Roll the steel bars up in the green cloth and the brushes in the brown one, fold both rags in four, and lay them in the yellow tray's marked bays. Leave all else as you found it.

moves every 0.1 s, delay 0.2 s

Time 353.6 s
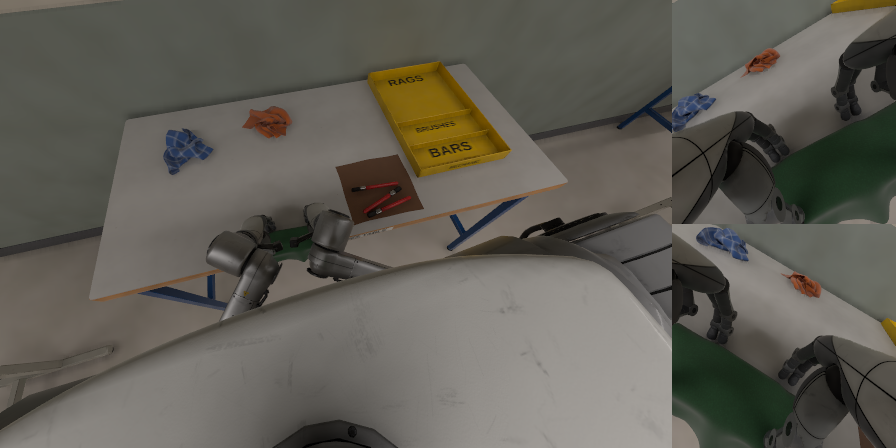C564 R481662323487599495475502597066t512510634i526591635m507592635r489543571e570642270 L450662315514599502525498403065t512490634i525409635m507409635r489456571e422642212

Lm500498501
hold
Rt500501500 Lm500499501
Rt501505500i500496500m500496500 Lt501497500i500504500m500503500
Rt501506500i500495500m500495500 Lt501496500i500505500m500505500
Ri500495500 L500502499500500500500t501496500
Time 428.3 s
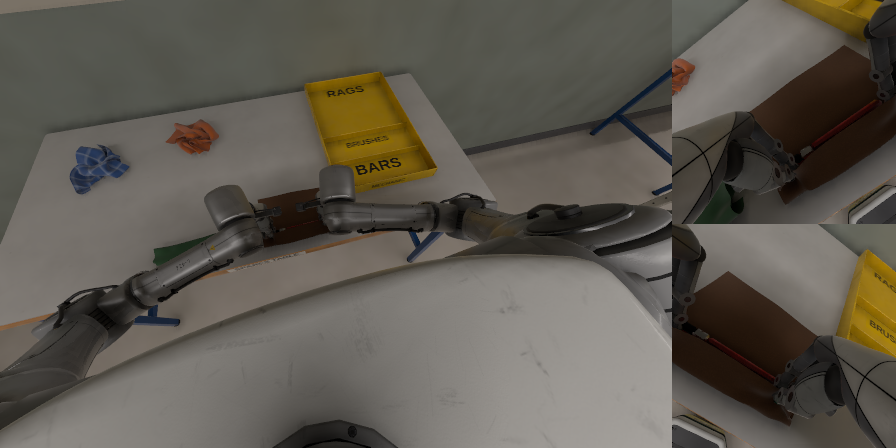C564 R492657327505594466477534591000t519555632i528561637m505554631r489547560e582622312 L449657316512594468523466409000t519446633i528443637m503447631r489453560e382617252

R500499499500500500500t504534478 Lt505464477
Rt504534478 Lt505464477
R500499500t503529482i493476489m500492496r500500501 Lt504468481i491524489m503509495r500501501
R500499501t500509494i497491496m501502500r500498505 L500499500t500489493i496508497m503500499r500502504
R500499502t497485501i499506499m501513503r500497507 L500499501t497514501i498494499m502488503r500501506
R500499502t496476502i499512499m501517504r500499506 L499499502t496521501i498489498m501484503r500503508
R500498502t495473503i498508498m502519506r500499506 L499498502t496525502i499487498m501482504r500502507
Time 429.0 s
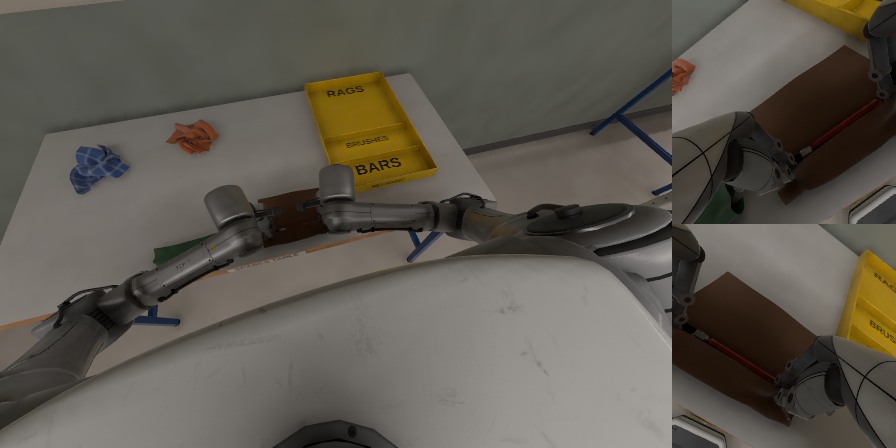C564 R492657328505594466477534591000t519554631i528564637m506555630r489544564e581622312 L449657317512594468523466409000t519448632i528440637m506445631r489455564e382617252

R500498502r500499505 L500498502i499490499m501490502
R500498502t499495501i499500500m500502501 L500498502t499506500i499496500m500498500
R499499502t500501500 L500499502t500499500i499500500m500501500r500500501
R499499502 L499499502
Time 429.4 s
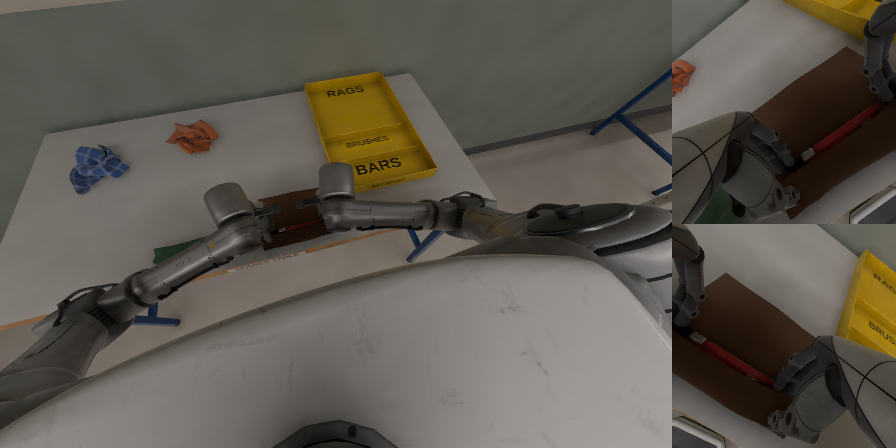C564 R492656329505594466477534591029t515528634i526572635m507573636r489543571e581622313 L449656318512594468523466409027t515472634i526428635m507428635r489457571e382617253

L499498502
R500499501m500499500
hold
hold
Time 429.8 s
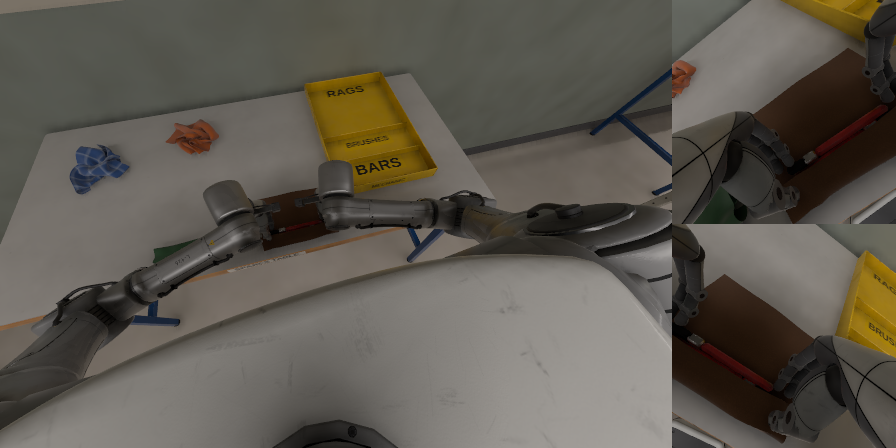C564 R492656330505594466477534591025t515530634i525571636m506571636r489543571e581622313 L448656319512594468523466409024t515469634i525429635m507429635r489457571e382616254

hold
R500497500501500500500t500497500i500503500m500503500 L501497500501500501500t499504500i500496500m500496500
R500494501502500500500t499494500i500507500m500507500 L500495502502500501500t499508500i500493500m500492500
R499491503504500501500t499491500i500510500m500510500 L500491504504500501500t498510500i500490500m500490500
R498489504505500501500t499491500i500509500m500509500 L499489505505500501500t499508500i500492500m500492500e497495504
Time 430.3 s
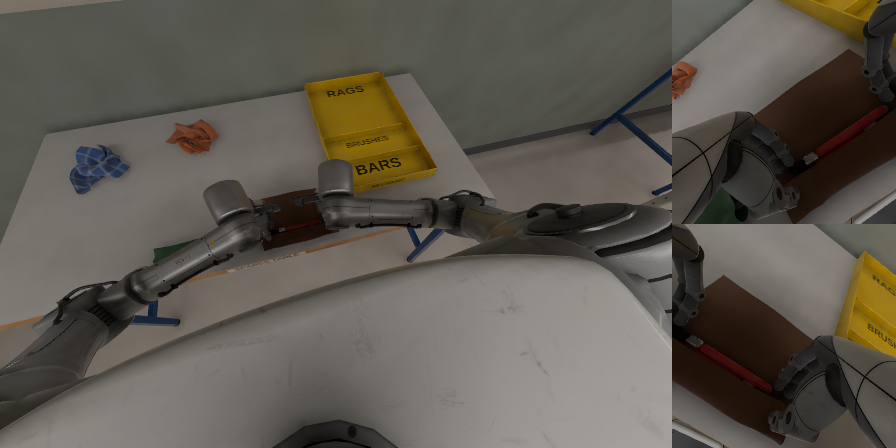C564 R492655330505594467477533592030t515528634i525574636m507574636r489543571e581621314 L448655319511594469523467409031t515473634i525426635m507426635r489457571e382616254

R497488506506500502500 L499489506506500501500e497495505
R497489508506500502500 L498490508506500502500e498496504
R497492510507500502500 L498492510507500502500t500501500e499497504
R497494511507500502500 L498494512507500502500e499498503
